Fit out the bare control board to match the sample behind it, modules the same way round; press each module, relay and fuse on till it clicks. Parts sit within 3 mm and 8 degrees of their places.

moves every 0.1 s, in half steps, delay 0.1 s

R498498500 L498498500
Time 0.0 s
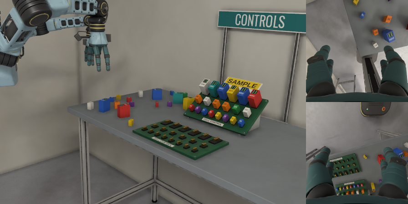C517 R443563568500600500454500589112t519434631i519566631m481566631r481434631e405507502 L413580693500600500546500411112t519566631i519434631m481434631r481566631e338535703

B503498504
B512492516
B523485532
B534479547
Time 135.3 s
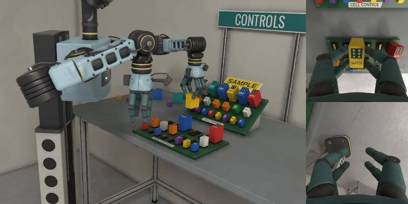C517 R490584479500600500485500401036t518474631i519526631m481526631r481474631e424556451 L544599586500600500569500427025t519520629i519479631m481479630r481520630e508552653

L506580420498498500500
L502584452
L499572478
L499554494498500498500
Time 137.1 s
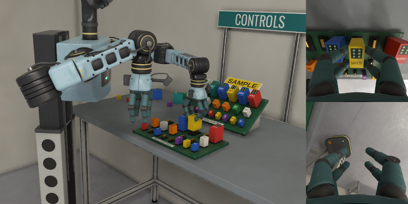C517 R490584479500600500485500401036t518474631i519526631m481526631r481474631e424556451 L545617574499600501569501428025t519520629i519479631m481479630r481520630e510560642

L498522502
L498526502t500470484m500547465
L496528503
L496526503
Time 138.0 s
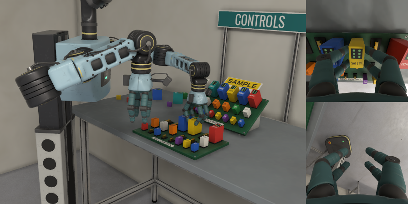C517 R490584479500600500485500401036t518474631i519526631m481526631r481474631e425556451 L545621574498600501569502428026t519520629i519479631m481479630r481520630e509562641

L498510504t500491497i500515495m500515495r500486495
L498504504t500501500i500499500m500499500r500501500
L498502504t500503500i500497500m500497500r500503500
L498498504
L495482505
L495460511498502498500
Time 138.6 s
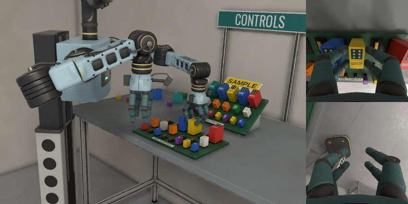C517 R490584479500600500485500401036t518474631i519526631m481526631r481474631e425556451 L545621575498600501569503428032t519524629i519476631m481476630r481524630e509562641

L493436535497508496500
L494420566493516495500t500504500i500495500m500495500r500505500
L493420604489524491500t500505501i500494500r500506500
L493430630487530488500t500505501m500495500
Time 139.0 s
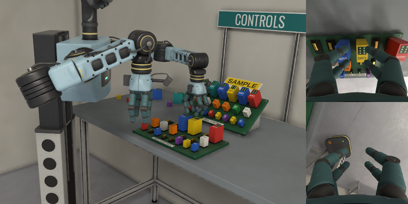C517 R490584479500600500485500401036t518474631i519526631m481526631r481474631e424556451 L545607586503600496561496421040t519528630i519472631m481472630r481528630e508557653

L491442648488536486500t500503501
L492450654488538486500t500502501m500498501r500502501
L492458656488538484500
L494464658488538482500
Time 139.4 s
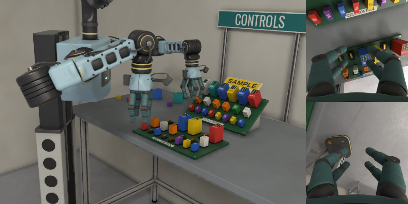C517 R490584479500600500485500401036t518474631i519526631m481526631r481474631e424556451 L544599609509599488544485412044t519530631i519470631m481470631r481531631e496555678

L498468659488540480500e390496607
L502472660490540481500
L507478652490538481500
L510482642493536479500
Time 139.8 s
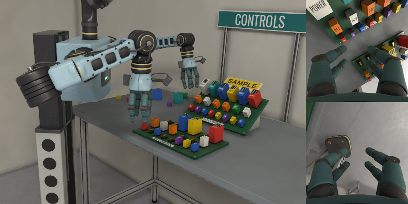C517 R490584479500600500485500401036t518474631i519526631m481526631r481474631e424556451 L545594635517596478520475405044t519530631i519470631m481469631r481531631e478555695

L515488635493534479500
L522494630495534477500
L528500625495532477500
L537506620495532477500
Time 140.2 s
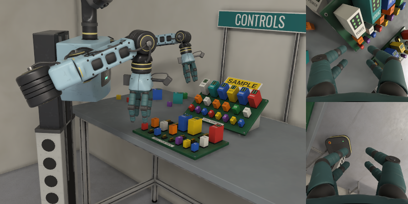C517 R490584479500600500485500401036t518474631i519526631m481526631r481474631e424556451 L550593660524592468494469405044t519530631i519470631m481469631r481531631e466556701

L548514613495532475500
L561522609497532473500
L574536600500532472500
L583548589500530470500
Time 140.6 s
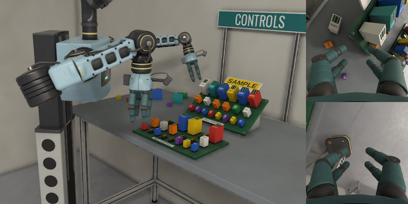C517 R490584479500600500485500401036t518474631i519526631m481526631r481474631e424556451 L560596676530587461474468409044t519530631i519470631m481469631r481531631e467558700

L588562566502528470500
L588570539504524472500
L580576508505520474500e575528453
L571578483505514478500e562528454
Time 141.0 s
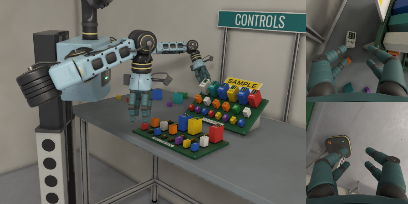C517 R490584479500600500485500401036t518474631i519526631m481526631r481474631e424556451 L575608685537582455455473415044t519530631i519470631m481469631r481531631e480562693

L557572467504508484500
L543564461504504488500
L526552467
L515540476503500494500
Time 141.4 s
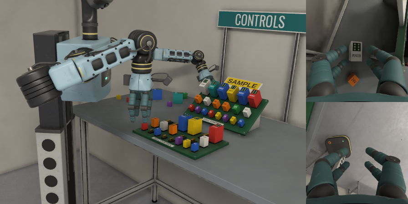C517 R490584479500600500485500401036t518474631i519526631m481526631r481474631e424556451 L584619680541579455450478416044t519530631i519470631m481469631r481531631e487567686

L506524487
L501510494
hold
hold
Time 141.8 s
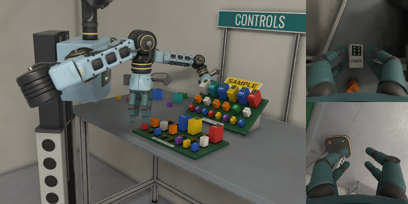C517 R490584479500600500485500401036t518474631i519526631m481526631r481474631e424556451 L585622678542579455449480416044t519530631i519470631m481469631r481531631e488568686

hold
hold
hold
L497498496
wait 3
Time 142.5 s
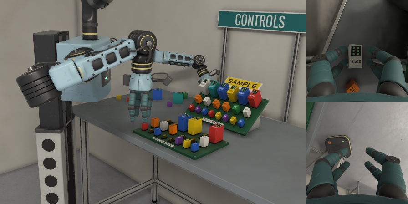C517 R490584479500600500485500401036t518474631i519526631m481526631r481474631e424556451 L585622678542579455449480416044t519530631i519470631m481469631r481531631e487568686

hold
L500514502
L499530504500500502500
L499536504
L500528502t500494500i500505501m500506500r500494500
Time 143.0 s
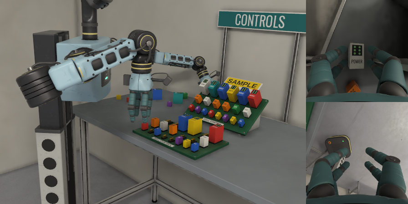C517 R490584479500600500485500401036t518474631i519526631m481526631r481474631e424556451 L585627678541579455450479416044t519530631i519470631m481470631r481531631e489570684

L498518500t500488500i500511501m500513500r500488500
Lt500488500i500511501r500487500
Lt500497499i500505499m500506499r500494499
Lt500485493i500523490m500524489r500477490
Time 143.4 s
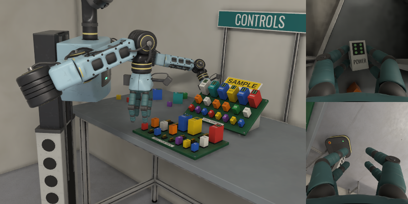C517 R490584479500600500485500401036t518474631i519526631m481526631r481474631e424556451 L585628678541579455450479416030t519523632i519476632m481476632r481522632e489571683

Lt500472485i500541475m500542474r500460475
Lt500467481i500547466m500548465r500454466
L498500500r500455467
Lt500469483r500456468
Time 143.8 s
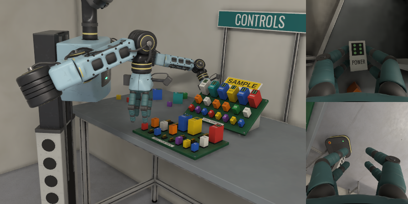C517 R490584479500600500485500401036t518474631i519526631m481526631r481474631e424556451 L585629679541580456450479416026t519520629i519478631m481478631r481519630e489571683

Lt500470484
L498498500
L496482501
L493462507500498502500
L486440518499494504500
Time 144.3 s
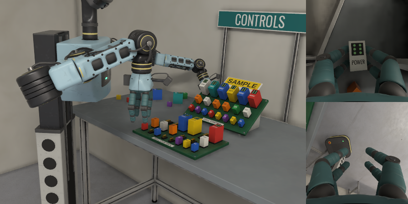C517 R490584479500600500485500401036t518474631i519526631m481526631r481474631e424556451 L585626679541580456450479416026t519520629i519478631m481478631r481519630e489570684

L474426529501488506500
L455420537503480510500
L435420536504474513500
L411426519506466515500
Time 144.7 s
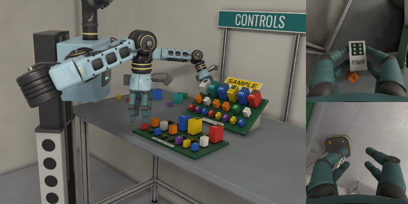C517 R490584479500600500485500401036t518474631i519526631m481526631r481474631e424556451 L577612685541583463462478410026t519520629i519478631m481478631r481519630e480564692

L396436497508460513500
L389452466508456513500
L391466440509456511500
L398480412509454509500
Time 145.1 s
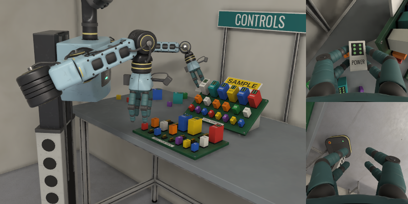C517 R490584479500600500485500401036t518474631i519526631m481526631r481474631e424556451 L559604680543588479489482402026t519520629i519478631m481478631r481519630e461558702

L407490395509456507500
L418500385509458505500
L426504382508460503500
L433510378508460501500
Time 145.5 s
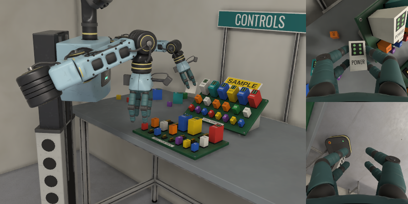C517 R490584479500600500485500401036t518474631i519526631m481526631r481474631e425556451 L545604661544590496515488402026t519520629i519478631m481478631r481519630e455557704

L437514375506462499500i500547465m500548464r500457469
L437518365506462497500e586514475
L436520357507460495500e616518456
L435522350507460491500
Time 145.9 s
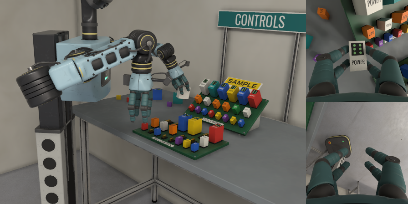C517 R490584479500600500485500401036t518474631i519526631m481526631r481474631e425556451 L535607642545589509534492406025t519520629i519478631m481478631r481519630e467559700

L433524350505460489500
L430526352502462484500
L427528360500464484500e641528359
L433534380500470484500e615512357
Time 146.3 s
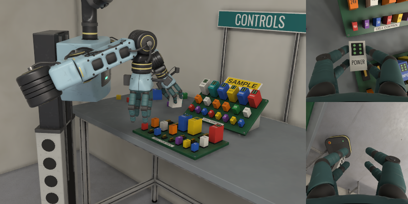C517 R490584479500600500485500401036t518474631i519526631m481526631r481474631e425556451 L523612617549585522554490417025t519520629i519478631m481478631r481519630e493566681

L445538408500478486500e585492374
L463540443499486490500e552488412
L478538471499492494500e529484445
L489526491t500471485e513488475
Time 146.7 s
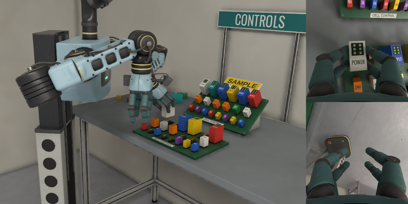C517 R490584479500600500485500401036t518474631i519526631m481526631r481474631e424556451 L516619604552580528562486423025t519520629i519478631m481478631r481519630e504564663

hold
hold
L498498500
hold
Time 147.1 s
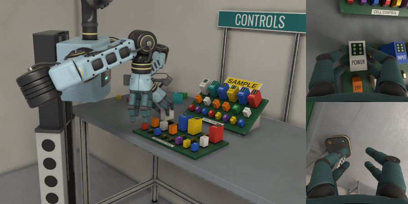C517 R490584479500600500485500401036t518474631i519526631m481526631r481474631e425556451 L516620604552581528562486423026t519520629i519478631m481478631r481519630e505563662

hold
L500504502500500502500
L500508502499500506500e500490498
L500516502e502484496
L498520502e503486490
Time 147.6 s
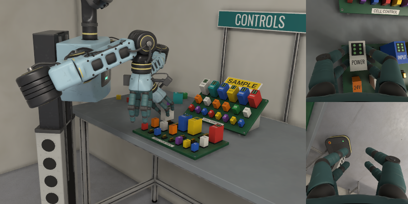C517 R490584479500600500485500401036t518474631i519526631m481526631r481474631e424556451 L516622604550582527563487423026t519520629i519478631m481478631r481519630e505562662

L498528502e505486491
L498530500e506486487
L498526500e504490486
L500520500e501498492
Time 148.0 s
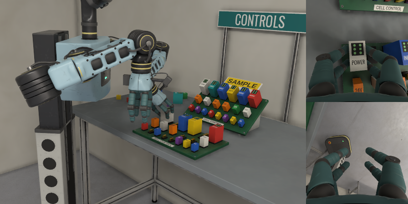C517 R490584479500600500485500401036t518474631i519526631m481526631r481474631e424556451 L516625604551581528563487423025t519520629i519478631m481478631r481519630e506559660

Lt499470484i500546467m500547466r500456468e501500496
hold
hold
hold
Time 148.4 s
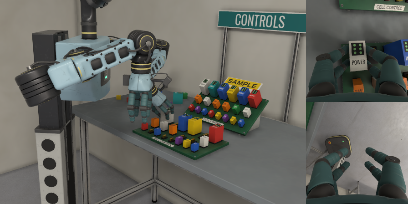C517 R490584479500600500485500401036t518474631i519526631m481526631r481474631e425556451 L516625604551581528563487423025t519520629i519478631m481478631r481519630e506558659

L498510500t500476489i500538478m500539478r500464479
L498504500t500491497i500514495m500515495r500486495
L498502500t500501500i500499500m500499500r500501500
L498498500t500503500i500498500m500498500r500503500
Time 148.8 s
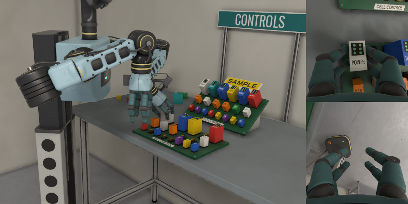C517 R490584479500600500485500401036t518474631i519526631m481526631r481474631e425556451 L516625604550582528563488423029t519521629i519476631m481476631r481521630e506558660

L498482500i500499500m500499500
L500464502e497468506
L502440516t500499500e490444517
Re500496500 L508428535500502502500t500504501i500496500m500496500r500506501e476436543
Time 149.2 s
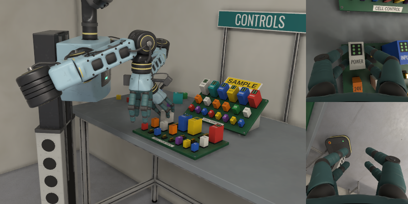C517 R490584479500600500485500401036t518474631i519526631m481526631r481474631e424556451 L516618605550582527563487423032t519523629i519475631m481474631r481523630e505554661

L519434573501506510500t500506501i500495500m500495500r500507501
L530448611500510516500t500506501r500506500
L534470642497512522500t500504501r500504500
L535486654497516524500
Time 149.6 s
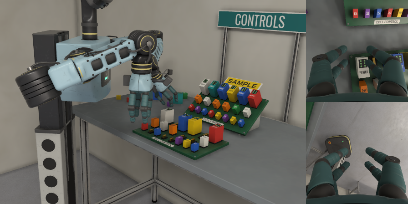C517 R490584479500600500485500401036t518474631i519526631m481526631r481474631e424556451 L521610623543587523559493419043t519529631i519470631m481470631r481530631e492547681

L530496657497518526500
L524498658497520526500t500501500
L512500661497520526500
L503500662495520526500
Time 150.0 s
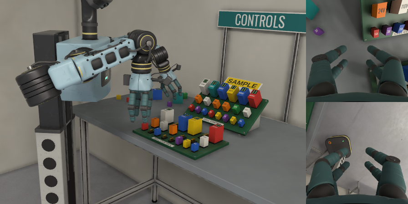C517 R490584479500600500485500401036t518474631i519526631m481526631r481474631e424556451 L526610647532593517551498414044t519530631i519470631m481470631r481530631e465552701

L491500662495520526500
L481502661495520526500
L468502657495520526500
L458502654493520525500e421530500
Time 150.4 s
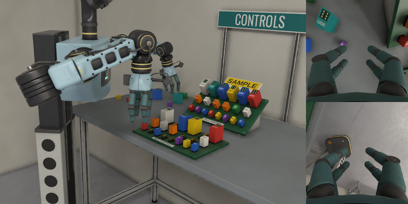C517 R490584479500600500485500401036t518474631i519526631m481526631r481474631e424556451 L522610678518598509538502408044t519530631i519470631m481470631r481530631e445558705

L448502651493520523500
L441504648491522523500
L436508641493520523500
L435512633493518521500
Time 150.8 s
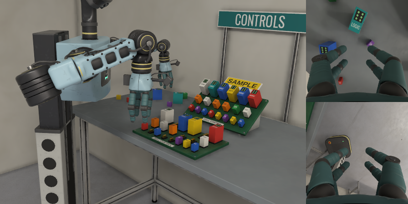C517 R490584479500600500485500401036t518474631i519526631m481526631r481474631e424556451 L514611700507600502528500404044t519530631i519470631m481470631r481530631e434562705

L441520611496512516500
L451528586497508510500
L467532556e484510496
L482532530502502502500
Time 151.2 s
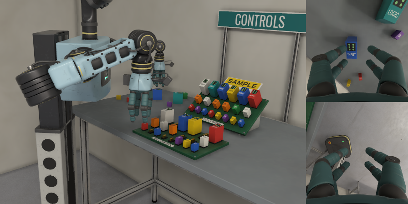C517 R490584479500600500485500401036t518474631i519526631m481526631r481474631e424556451 L506616717500600499522499402044t519530631i519470631m481470631r481530631e430563704

L493524511
hold
hold
hold
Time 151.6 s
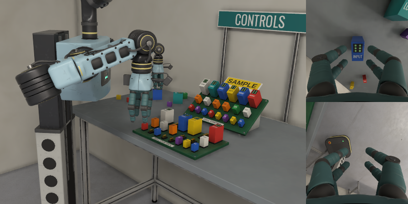C517 R490584479500600500485500401036t518474631i519526631m481526631r481474631e424555451 L505619718500600500522500402044t519530631i519470631m481470631r481530631e430564704

hold
L498514498
L498530498502500500500
L498536498
L498528498t500494500i500506500m500506500r500495500
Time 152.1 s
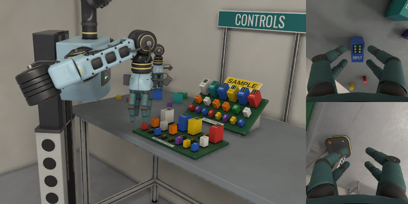C517 R490584479500600500485500401036t518474631i519526631m481526631r481474631e424555451 L505622718499600500522500402044t519530631i519470631m481470631r481530631e430563704

L498518498t500488500i500512500m500512500r500489500
Li500512500m500512500r500489500
Lt500498500i500501500m500502500r500498500
L498500500t500492497i500515495m500515495r500486496
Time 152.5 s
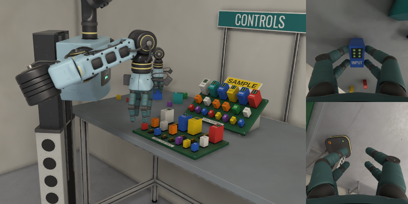C517 R490584479500600500485500401036t518474631i519526631m481526631r481474631e424555451 L505625718500600501522501402029t519522631i519477632m481477632r481523631e430563704

Lt500478489i500535481m500534481r500467483
Lt500467481i500548465m500547465r500453467
Lm500546466
L498496500
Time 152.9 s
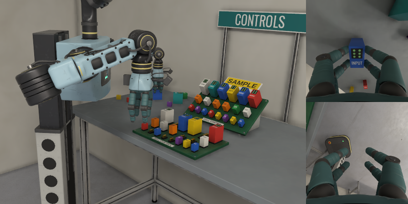C517 R490584479500600500485500401036t518474631i519526631m481526631r481474631e424555451 L505625718499600500522501402025t519520629i519479630m481480630r481521630e430563704

L500480498
L501460490
L511442461500498500500
L524436426500496500500e514496504
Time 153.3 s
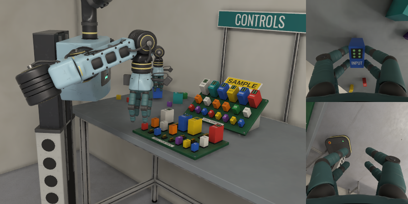C517 R490584479500600500485500401036t518474631i519526631m481526631r481474631e424555451 L506620716500600500522500402025t519520629i519479630m481480630r481521630e430563704

L537440388500492500500e530492506
L546450363500488500500e550490506
L550458347500484500500
L550464343498484500500
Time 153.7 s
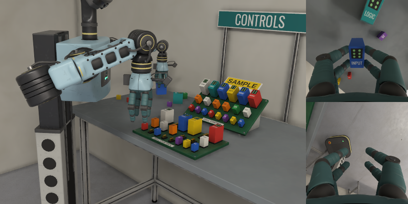C517 R490584479500600500485500401036t518474631i519526631m481526631r481474631e424556451 L513611695500600501528501404025t519520629i519479630m481480630r481521630e437561705

L551468341498482500500
L551470341498482500500
L551472339498482500500
L551474339498482500500
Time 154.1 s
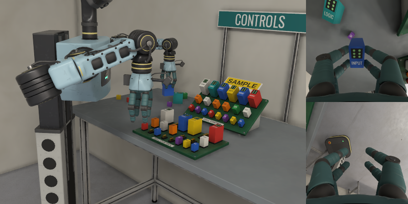C517 R490584479500600500485500401036t518474631i519526631m481526631r481474631e424556451 L523605665500600501539502408025t519520629i519479630m481480630r481521630e455554704

L551474339498482500500e631452454
L551478337498482500500e631450440
L551480337498482500500e629450424
L551482337498482498500e623454409
